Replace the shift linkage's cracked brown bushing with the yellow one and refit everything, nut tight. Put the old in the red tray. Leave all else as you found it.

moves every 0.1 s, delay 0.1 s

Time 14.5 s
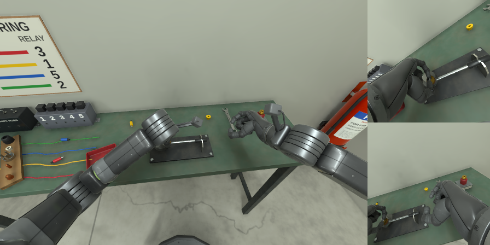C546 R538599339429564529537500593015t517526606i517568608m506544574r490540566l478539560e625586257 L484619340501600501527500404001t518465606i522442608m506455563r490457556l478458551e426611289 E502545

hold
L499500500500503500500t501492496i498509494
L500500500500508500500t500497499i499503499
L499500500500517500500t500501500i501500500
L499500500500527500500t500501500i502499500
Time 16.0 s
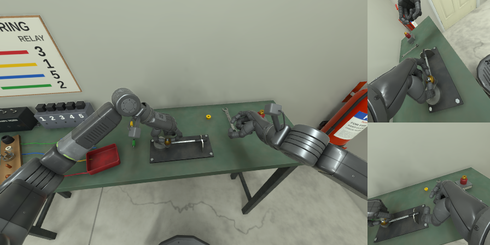C546 R539599339429564529537500593015t517526606i517568608m506544574r490540566l478539560e626586257 L485620341500600500401500488009t518469606i522435609m506456565r490458558l478459553e406597291 E502545

L501499498500552499500t499500500i497501499r500501504l501501503
L501499498500552499500m500500502r500500502l500500502
L501499498501552500500i499500500r500500502e533477526
L501499497501553500500t500502500e529464527
L500499498501552500500e526454527
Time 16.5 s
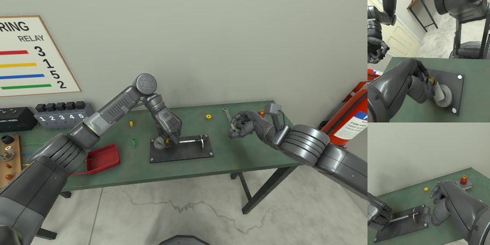C546 R539599339429564529537500593015t517526606i517568608m506544574r490540566l478539560e625586257 L486620340500600500431500572007t517469606i518436608m507457574r490460565l478461559e420588304 E502545

L499499498500548500500t500501501e526454522
L499499499500531500500
hold
L498500499t500499500
hold
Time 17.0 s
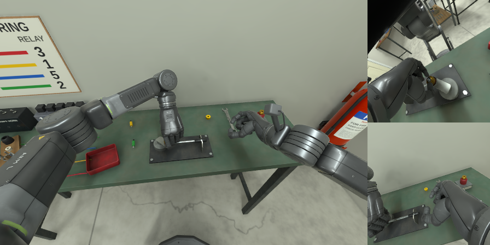C546 R538599339429564529537500593015t517526606i517568608m506544574r490540566l478539560e625586257 L485620340500600500480500598009t518470607i518436608m507457574r490460566l478461560e430572312 E502545

hold
hold
Lt500498500i501503500e499495501
L499499499500499500500t500495500i501505500
L499499499500498500500e497493501
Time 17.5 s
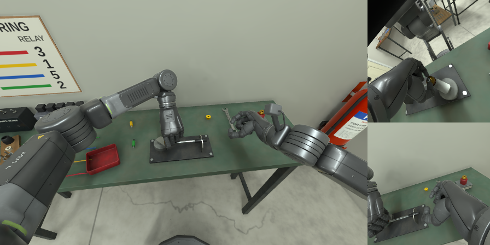C546 R538599339429564528537500593015t517526606i517568608m506544574r490540566l478539560e625586257 L485620340500600500479500598007t518469607i518438608m507457574r490460566l478461560e430571313 E502545

L499500499500497500500t500501499i499500500e497494501
L499500499500496500500t501493495i501506496m500500499r500500499l501500499e496496500
L499499498500495500500t502484491i503514491m500500497r500500497l501500497
L499499499500493500500t503478487i504519487
L499499499500488499500m500500497r500500497
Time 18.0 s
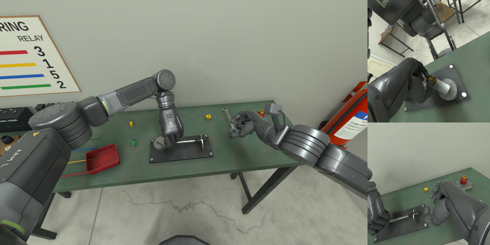C546 R538599339429564528537500593015t517526606i517568608m506544574r490540566l478539560e625586257 L485619340499600499472500596002t518466606i518442607m507457572r490460564l479461558e428569313 E502545

L499499499501473500500t502477486i504520487m500500497r500500497l501500497
L498499499500457500500i504520486m500500497
L497499499500447500500i504520486m500500497r500500497
L497499499500445500500t501479486i504519487m500500497r500500497l500500498
L497499499500445500500t501481488i504517489m500500497l500500498
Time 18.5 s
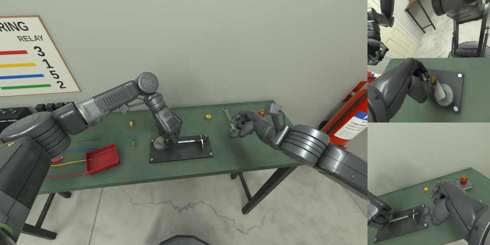C546 R538598339429564528537500593015t517526606i517568608m506544574r490540566l478539560e625586257 L485619340499600500421500561001t519465606i519442608m507457567r490460560l479461554e415572308 E502545

L498500499500445499500t501482489i504516490m500500497r500499498l500499498
L498499499500448499500t500484490i503515490m500499498
L498499498500451499500t500485491i503513491m500499498r499499498l500499499e473493483
L498499498500454500500t500486492i503513492r499499499l500499499
L498500498500457500500t500487492m500499499e487491492
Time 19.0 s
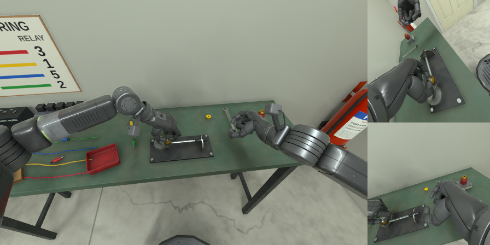C546 R539598339429564528537500593015t517526606i517568608m506544574r490540566l478539560e626586257 L485619341500600500403500474001t518465606i518442608m507456563r490459557l479460552e396573297 E502545

L499500498500457499500r500498499l500499499
L499500497500455500500
L499500497500454500500
L499500497500451500500
L499500497500447500500
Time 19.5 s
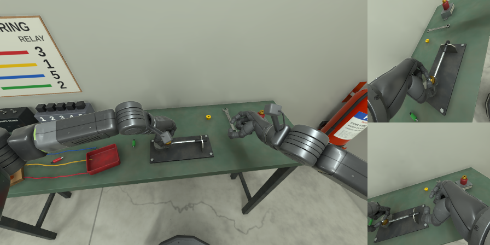C546 R539599339429564528537500593015t517526606i517568608m506544574r490540566l478539560e626586257 L484620341500600500450500413002t518465606i518441608m507455563r490457556l478458551e395573296 E502545

L500500497500446500500e539516520
L500500498500446501500
L500500498500462501500
L500500498500483500500
L500500499500496500500
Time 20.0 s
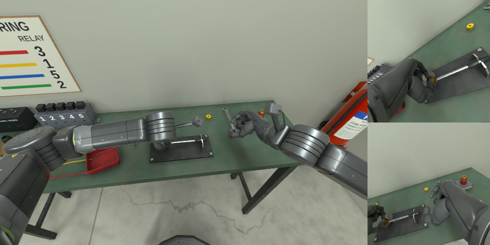C546 R538598339429564529537500593015t517526606i517568608m506544574r490540566l478539560e625586257 L484619340500600500527500404002t518465606i518442608m507455563r490457556l478458551e412581304 E502545

hold
hold
L500500499500503500500t501492495i502509495
L500500499500507500500t500499499i500502499
L500500500500517500500t500501500i500499500e484491496
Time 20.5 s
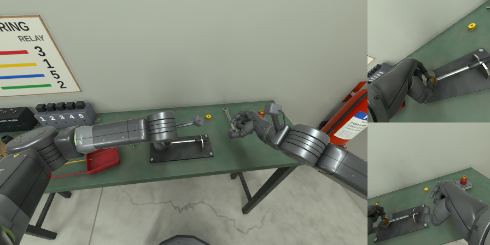C546 R539598339429564529537500593015t517526606i517568608m506544574r490540566l478539560e626586257 L484619340500600500526500403002t518465606i518442608m507455563r490457556l478458551e413581304 E502545

L500499500500528500500t500502500i500498500
L500499500500539499500t500503501i500498500
L500499500500546499500t500503500i500497500
L499499501501550499500
L500499501501551499500i499498500
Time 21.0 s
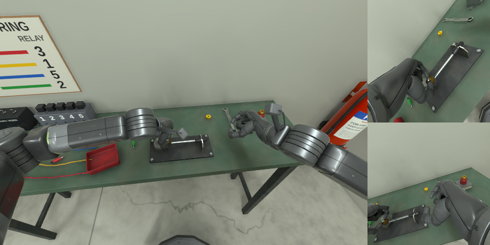C546 R539598339429564529537500593015t517526606i517568608m506544574r490540566l478539560e626586257 L484619340500600499465499406007t518469606i518438608m507455563r490457556l478458551e400576299 E502545

L500499500500548499500e483479493
L501498500500545499500i499499500e490468501
L501498501500543499500e500471507
L500498501501540499500m500500501
L501499500500540499500t499500500m500501505r500500503l501502503
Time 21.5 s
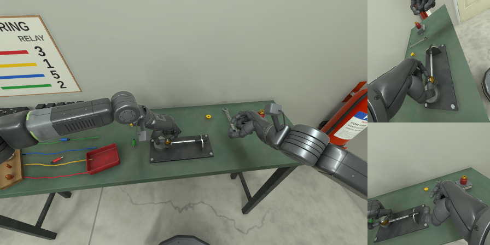C546 R539598339429564529537500593015t517526606i517568608m506544574r490540566l478539560e626586257 L485619341500600499408499462008t518469606i518437607m507455563r490457556l478458551e393564297 E502545

L501499499500544500500m500502507r500501504l500502505
L501499499500548500500m500502508r500502507l500501504
L501499498500551499500m500500506l500501505
L501499498500552499500m500499504r500500503e539502521
L501500498501552500500m500500502r500500502l501500504
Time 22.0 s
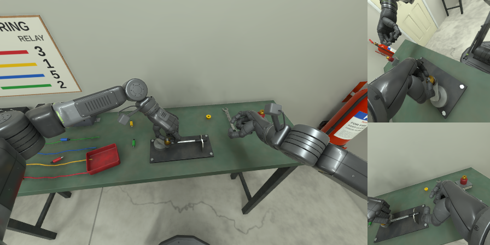C546 R539598339429565529537500593015t517526606i517568608m506544574r490540566l478539560e626586257 L485619340500600499409501541007t517469606i518437608m507457572r490459563l478461557e404568304 E502545

L501499498501552500500m500500502r500500502
L500499497500551500500
L499499498500549500500r500501501e543492514
L499500498501533501500r500501501
L499499499501514501500
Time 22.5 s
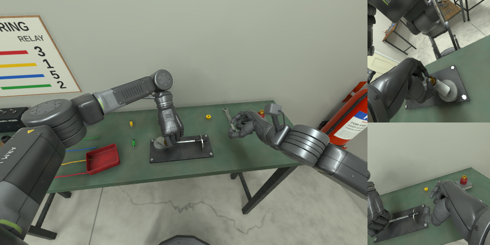C546 R538598339429564528537500593015t517526606i517568608m506544574r490540566l478539560e625586257 L486619340501600499474501597008t517469606i518437608m507457574r490459565l479461560e426566313 E502545

hold
hold
hold
hold
L500499499500499500500t500498500i500502500
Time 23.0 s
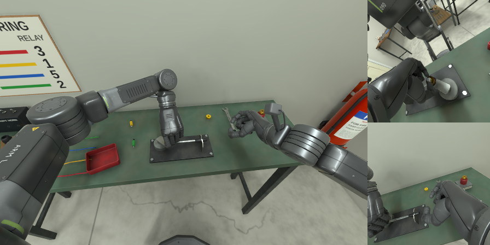C546 R538598339429564529537500593015t517526606i517568608m506544574r490540566l478539560e625586257 L485619340500600499480501598008t517469606i518437608m507457574r490460566l479460560e429565314 E502545

L499499499t500495500i500505500
L499499499500498500500
L499499499500497500500t500501500i500505500
L499500499500496500500t501496498i501503498m500500499r500500499l500500499
L499500498501495500500t502488493i502510493m500500497r500500497l500500497
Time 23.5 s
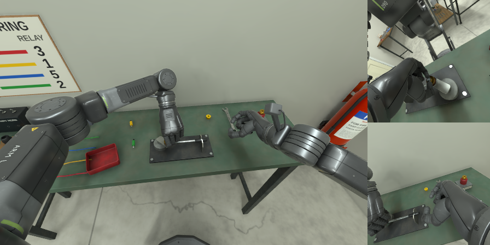C546 R538598339429564528537500593015t517526606i517568608m506544574r490540566l478539560e625586257 L486619340500600499476501597003t517468606i518442608m507457574r490460566l479460560e429565313 E502545

L499499499501493500500t503479488i504516488
L499499499500488500500t503478486i504518487m500500497r500500497
L499499499500473500500t503477486i505520487m500500497r500500497l501500498
L498499499500457500500m500500497l501499498e461504487
L498499500500447499500i504519487m500500497r500500497l501499498
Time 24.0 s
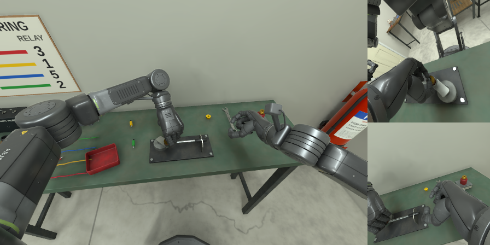C546 R538598339429564528537500593015t517526606i517568608m506544574r490540566l478539560e625586257 L485619340499600500449500586001t518466606i518442607m507457570r490460562l479460556e423566312 E502545

L498499500500445500500t502480487i504518488m500500497r500500497l500500498
L498500500500445500500t502482489i503516489m500500497l500500498e454498477
L498499499500446500500t502484491i503514491m500500497r500499497l500500498
L498499499500451499500t501485492i502513492m500500497l500499498
L498499498500456499500t502486492i502512492
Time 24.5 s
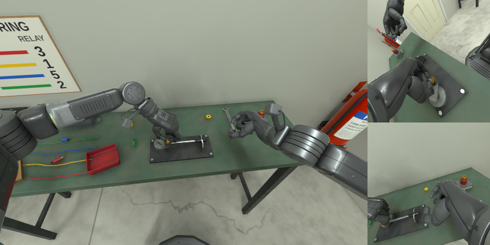C546 R539599339429564528537500593015t517526606i517568608m506544574r490540566l478539560e626586257 L485619341499600500400499508001t518465606i519442608m507456565r491460558l479460553e401566302 E502545

L498500498500458499500t501488493i501511493m500499498r499499499l500499499
L499499497500459500500r499499499l500499499
L499500497500459500500m500499499r499498499
L499500499500459500500t503487493i503513492
L499499499500456500500
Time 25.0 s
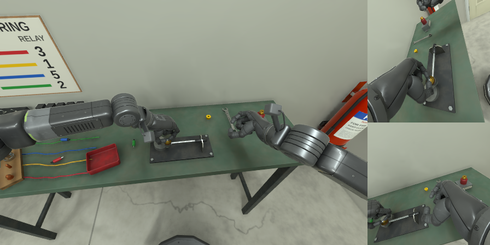C546 R539599339429564528537500593015t517526606i517568608m506544574r490540566l478539560e626586257 L485619341500600499421500439002t517465606i518441608m507455563r490458556l478458551e393563297 E502545

L499499499500454501500
L499499498501450501500
L499499498501447500500
L499500498500446500500
L500499498500454501500e540512519
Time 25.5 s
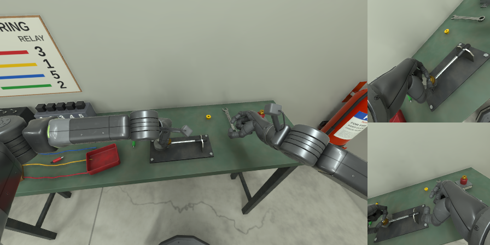C546 R539599339429564529537500593015t517526606i517568608m506544574r490540566l478539560e626586257 L484619340501600500495500400002t518465606i518442608m507455563r490457556l478458551e402569302 E502545

L500499499500473501500
L500499499500491501500
hold
hold
L499499499500503500500t501489494i502511493
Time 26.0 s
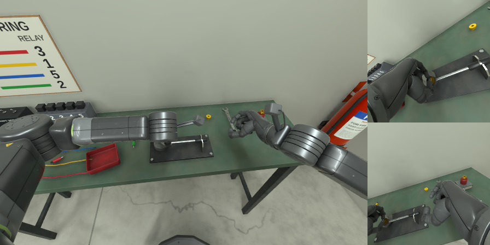C546 R539598339429564529537500593015t517526606i517568608m506544574r490540566l478539560e626586257 L484619340500600500529500404002t518465606i518442608m507455563r490457556l478458551e412573307 E502545

L499499500500507500500t501495498i501505498
L499499500500517500500t500501500i501500500
L500499500500528500500i500499500
L500500500500539500500t500502500i500498500e468488485
L500500500500547500500t500503500i499497500
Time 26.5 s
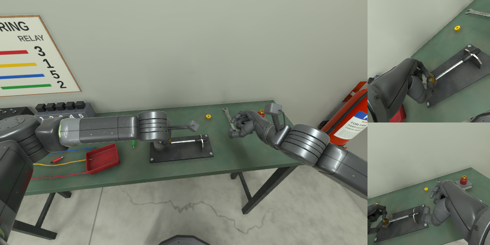C546 R539598339429564529537500593015t517526606i517568608m506544574r490540566l478539560e626586257 L484619340500600500499500400003t518466606i519440608m507455563r490457556l478458551e407571305 E502545

L500499500500551499500t500504500i500497499
L500499500500551499500
L500499500501546499500t500501500i500498500m500501504r500502502l500501501e484480492
L500499501501542499500m500502507r500502506l501502505
L500498501500540499500m500501509r500500505l500501503
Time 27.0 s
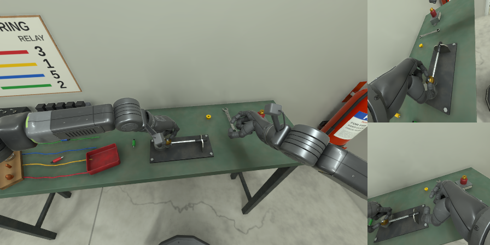C546 R539598339429564529537500593015t517526606i517568608m506544574r490540566l478539560e626586257 L485619340499600500424500435009t518470606i518437607m507456565r490459557l478459552e394563297 E502545

L500499501500539499500r500500503l501502505
L501499500500539499500m499499504r500500502l500501504
L501499499500541500500m499500503r500500502
L501499498500545500500r500500502
L501499498500549500500m500500501r500500502l501500501
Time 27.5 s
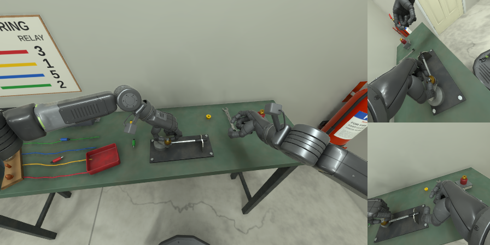C546 R539598339429564529537500593015t517526606i517568608m506544574r490540566l478539560e626586257 L485619341500600500400500501008t518470606i518436608m506457574r490459563l478461558e397563300 E502545

L501500497500552500500r500500502l501500501e538505521
L501499498500552500500r500500502
L501499498501552500500
L500499497501552500500r500501501e546492518
L500499497501552500500r500501501
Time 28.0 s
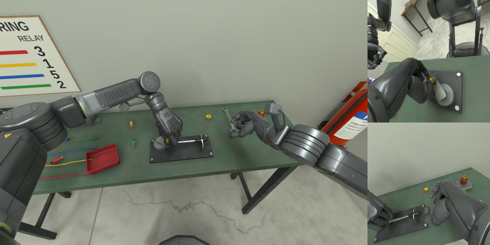C546 R539599339429564529537500593015t517526606i517568608m506544574r490540566l478539560e625586257 L486619340500600500439501579008t518470606i518436608m506457574r490459565l479461559e416566310 E502545

L499499498500539500500
L499500499500519501500
hold
hold
hold
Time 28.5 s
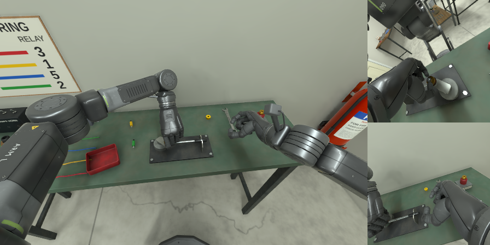C546 R538599339429564529537500593015t517526606i517568608m506544574r490540566l478539560e625586257 L485619340500600499480501598008t518470606i518436608m506457574r490460566l479461559e429564314 E502545

Lt500497500i500503500
L499499499500499500500t499495500i500505500
L499499499500497500500i500505500
L499499499500496500500t500501500i500500499
L499499499500496500500t501496497i501504497m500500499r500500499l500500499
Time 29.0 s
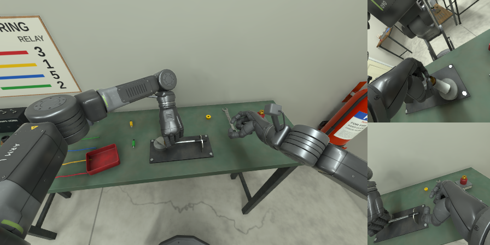C546 R538599339429564528537500593015t517526606i517568608m506544574r490540566l478539560e625586257 L485619340500600499477501597003t517467607i518440608m506457574r490460566l479461559e429564314 E502545

L499499499500496500500t502487493i503511493m500500497r500500497l500500497e497497500
L499499499500493500500t503479487i504518488
L499499499500488500500t502479487i503518488m500500497r500500497
L498499499501473500500t502477486i502520487m500500497r500500497l501499498
L499499499501457500500i504520487m500500497l501499498e461503488
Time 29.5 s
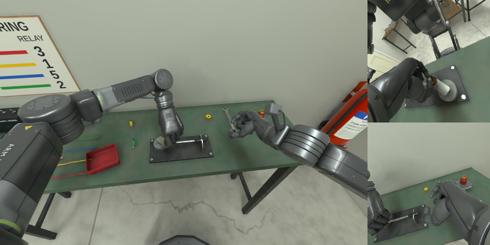C546 R538598339429564528537500593015t517526606i517568608m506544574r490540566l478539560e625586257 L485619340499600499462500593001t518466606i519442606m506457570r490460563l479461557e426563313 E502545

L498500500500448499500m500500497r500500497l501499498
L498500500500446499500t503479486i504519487m500500497r500499497l500500498e453501480
L498500500500445500500t503480487i504518488m500500497l500500498
L498500500500446500500t503482488i504516489m500500497r500499497l500500498e461491479
L498500499500452499500t502483489i503515490m500500497l500499498
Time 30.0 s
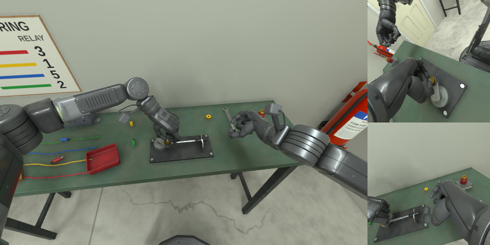C546 R539598339429564528537500593015t517526606i517568608m506544574r490540566l478539560e626586257 L485619341499600500403499526001t518465607i518442607m506457566r490459559l479460553e405564305 E502545

L498500499500456499500t501484490i503515491m500499498r500499498
L499500499500460499500t501485491i503514492l500499499
L499500498500462500500m500499499r500499499l500499499
L498500498500462501500t501486491i502513492r499498499
L498501498500461501500
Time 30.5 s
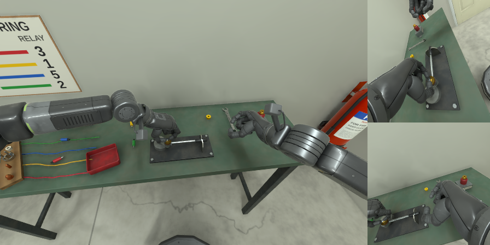C546 R539598339429564529537500593015t517526606i517568608m506544574r490540566l478539560e626586257 L485619341500600500412500453002t517465607i518442607m506455563r490458556l478458551e394558298 E502545

L499501498500460500500t502486492
L499500498500457500500t502487493
L499500498500453500500t502486492
L500500498500448501500i500514491
L500500498500446501500
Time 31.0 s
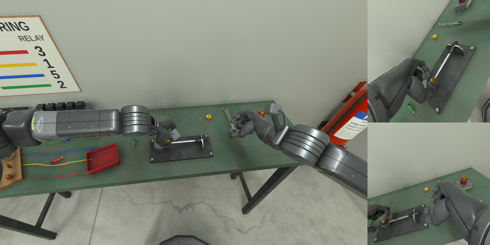C546 R539598339429564529537500593015t517526606i517568608m506544574r490540566l478539560e626586257 L484619341501600499469500405001t518465606i522442608m506455563r489457556l478458551e397561300 E502545

L500500498500447501500e544512522
L499500498501464501500
hold
L499500499500497501500t502487493i503513492
hold
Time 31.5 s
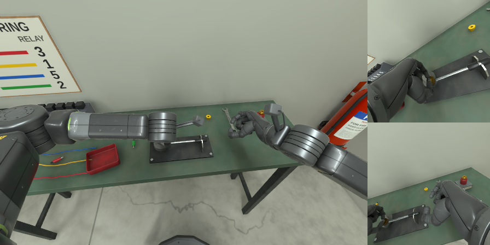C546 R538599339429564529537500593015t517526606i517568608m506544574r490540566l478539560e625586257 L484619340501600501528501404002t517465606i518442608m506455563r489457556l478458551e411566308 E502545

hold
L499500499500503500500t501493497i501508496
L499500499500507500500t500499500i500501500
L499500499500517500500t500501500i500499500
L499500500500528500500t500502500i500498500
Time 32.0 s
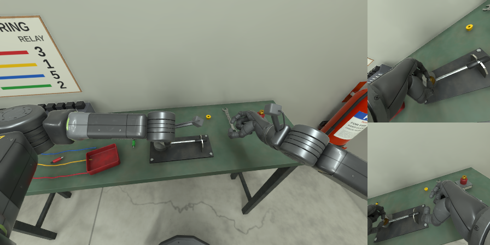C546 R539599339429564529537500593015t517526606i517568608m506544574r490540566l478539560e625586257 L484619340500600500522500402002t518466606i518441608m506455563r489457556l478458551e411566308 E502545

L499500500500539500500t500503500i500498500e469489485
L499499500501547500500t500503500i500497500
L500499500501550500500t500503501
L500499500500550499500t500501500e477485485
L500498501500545499500i500499500m500501503r500501502l500501501e485479491
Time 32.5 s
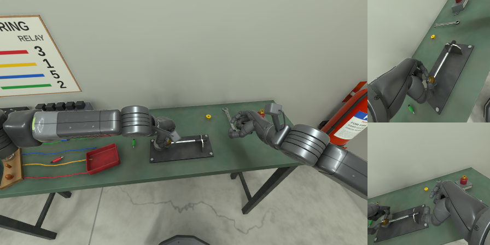C546 R539598339429564529537500593015t517526606i517568608m506544574r490540566l478539560e626586257 L485619340499600500449499414008t518469607i518438608m506455563r489457556l478458551e397562300 E502545

L500498501500540499500m500501504
L501498501500537499500m500501507r500502506l501503503
L501498501501537499500m500500506r500501504l501501504
L501498500501537499500m500500506l501501503
L500499499500539500500m500500504r500500502l500500502e513508509
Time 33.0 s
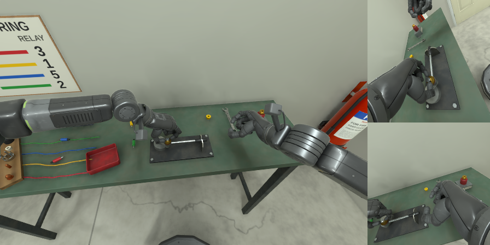C546 R539598339429564529537500593015t517526606i517568608m506544574r490540566l478539560e626586257 L485619341500600500406500467007t518469606i518437608m506457570r490459561l478460554e394555299 E502545

L501500499500542500500m500500503r500500502l500500502
L501499499500546499500
L501500498500549499500r500500502l501500502e533512519
L501499498500551500500m500500501r500500502
L501499497501552500500l500500502
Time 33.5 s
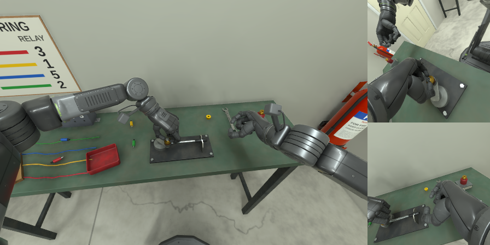C546 R539599339429565529537500593015t517526606i517568608m506544574r490540566l478539560e626586257 L485619341500600499410500544007t518469606i518437608m506457574r490459564l478461557e404561305 E502545

L501499497501552500500r500500502l500500502e547500519
L500500497500552500500r500501501
L499499498500547501500
L499499498501529501500
L499499499501511501500t499500500
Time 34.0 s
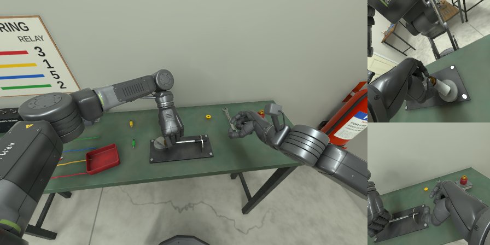C546 R538599339429564529537500593015t517526606i517568608m506544574r490540566l478539560e625586257 L486619340500600499475501597008t518469606i518437608m506457574r490460566l478461559e427562313 E502545

hold
Lr500500501
hold
hold
Lt500497500i500503500
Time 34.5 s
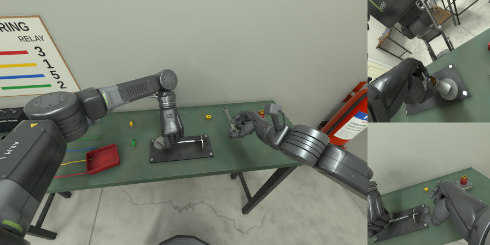C546 R538599339429564528537500593015t517526606i517568608m506544574r490540566l478539560e625586257 L486619340500600499479501598008t517469606i518437608m506457574r490460566l478461559e429562314 E502545

L499499499500499500500t500495500i500505500
L498499499500498500500t500497500i500505500
L499499499500497500500t501499499i500502499r500500499e498497500
L499499499500496500500t502492495i502507495m500500498r500500498l501500498
L499499499501495500500t502483490i503514490m500500497r500500497
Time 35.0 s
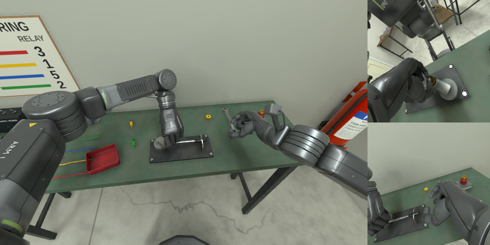C546 R538599339429564528537500593015t517526606i517568608m506544574r490540566l478539560e625586257 L486619340499600499476501597003t517467606i518441607m506457574r490460566l478461559e429562314 E502545

L499499499500493499500t503478486i504518487m500500497r500500497l501500497
L499499499500488499500t503479487m500500497r500500497
L499499499500473500500t503477486i504520486m500500497r500500497l501500498
L499499499500457500500m500500497r500500497l501500498e461501488
L498499499500448500500t503478487i504520487m500500497l500500498
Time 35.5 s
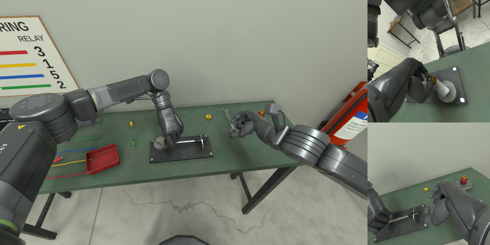C546 R538598339429564528537500593015t517526606i517568608m506544574r490540566l478539560e625586257 L485619340500600500449500586001t518465606i518442607m506457569r490460562l479461556e423562313 E502545

L498500500500445500500t503480487i504518488m500500497r500499497l500500498
L498500500500446500500t503481489i504517489m500500497l500500498e456494479
L498500500500447500500t502483490i503515490m500500497r500499497l500499498
L498500499500452499500t502484491i503514491l500499498e470482483
L498500499500458499500t502485491m500499498r500499498
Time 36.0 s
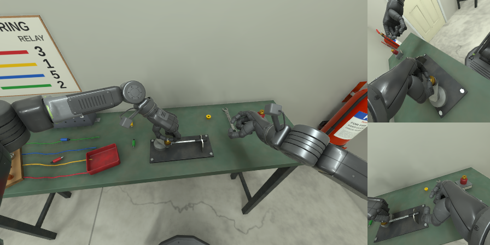C546 R539598339429564528537500593015t517526606i517568608m506544574r490540566l478539560e626586257 L485619341499600499400499509001t517465606i518442608m506457565r490459558l479460552e401560304 E502545

L498500499500462500500t502486492i502513492l500499499e486476491
L498500498500464500500i503513492m500499499r500499499
L499500497500465500500m500499499r500499499e495494496
L499500497500466500500
L499500499500463500500t503487493r499499499
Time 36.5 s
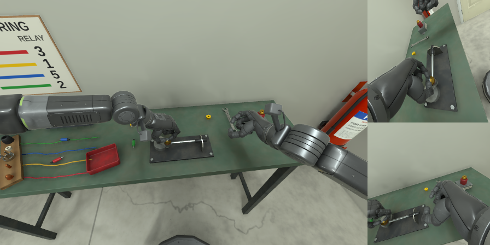C546 R539598339429564529537500593015t517526606i517568608m506544574r490540566l478539560e626586257 L485619341500600499416500446002t516465606i518442608m506455563r490458556l478459551e394551299 E502545

L499500499500461500500
L499500499501457500500
L499500498501451501500
L499500498500447501500
L499500498500446500500e540512522
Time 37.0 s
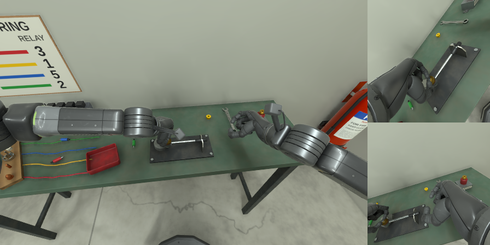C546 R539598339429564529537500593015t517526606i517568608m506544574r490540566l478539560e626586257 L484619341500600500476500403002t517465606i518442608m506455563r489457556l478459551e399557302 E502545

L499500498500453501500
L499499498500473501500
hold
hold
L499500499500503500500t502489494i502511493
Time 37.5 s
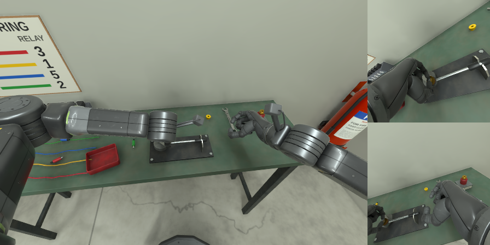C546 R538598339429564528537500593015t517526606i517568608m506544574r490540566l478539560e625586257 L484619340500600500528500404002t517465606i518442608m506455563r489457556l478459551e412561309 E502545

L499500499500507500500t501495498i501505498
L499500500500517500500t500501500i501500500
L500500500500528500500i500499500e478492490
L500500500500539500500t500502500i500498500
L500499500500547500500t500503501i499497500
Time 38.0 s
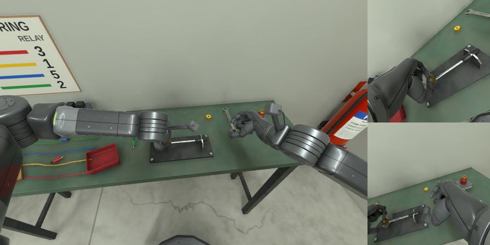C546 R539598339429564528537500593015t517526606i517568608m506544574r490540566l478539560e625586257 L484619340500600500499500400004t518466606i519440608m506455563r489457556l478459551e407559307 E502545

L500499500501550500500t500504501i500497500e470488481
L500499500501550499500t500503500e478481485
L500498501500544499500t500500499i500498500m500500501r500500501l500500501
L500498501500538499500m500501505r500501504
L500498501500534499500t500499500m500502507r501503505l501502505
